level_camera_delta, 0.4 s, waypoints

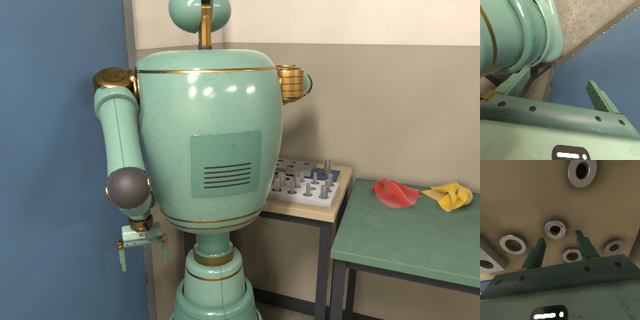R -22 554 1533, 4 99 10, -93 0 37, 58. L -287 673 1049, 0 100 0, -95 0 -31, 110. Base. Camera 1448, 0 31 95, 100 0 0

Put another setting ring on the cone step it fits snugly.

R501502489499500500500 L500500500
